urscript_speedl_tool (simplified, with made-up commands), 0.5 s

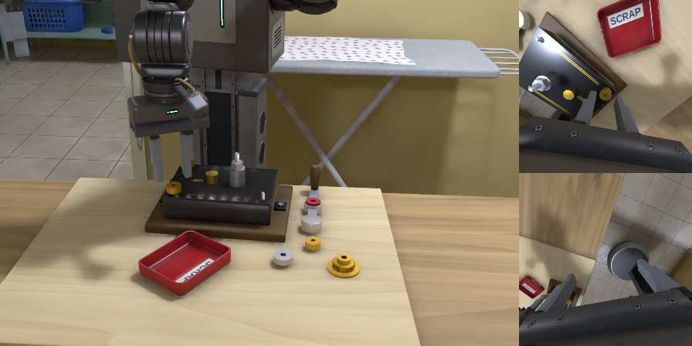R -417 253 1002, 0 100 -1, -48 1 87, 110. L -131 406 815, 0 100 1, -93 0 -37, 33. Base. Camera 1390, 0 45 89, 100 -1 0

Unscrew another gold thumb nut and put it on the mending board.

right: speedl(in_tool([0.000, 0.000, 0.000, 0.00, 0.00, 0.00]), a=5)
right: rq_move(0)
left: speedl(in_tool([-0.001, 0.000, 0.024, 0.00, 0.00, 0.27]), a=5)
left: rq_move(178)
set_base([0.000, 0.000, 0.000])
